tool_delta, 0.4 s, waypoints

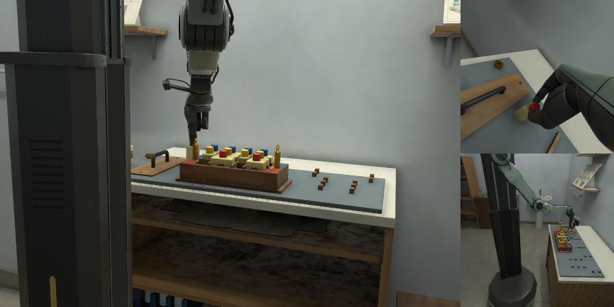R -111 232 1410, 0 100 0, -9 0 100, 6, tips 20 37 149, 21 72 150, 8 53 88, -13 48 78. Base. Camera 327, 1 19 98, 100 -3 0

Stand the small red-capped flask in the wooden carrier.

R499499476500500499494t501512497i502490497m500500494r500500494 B500500500
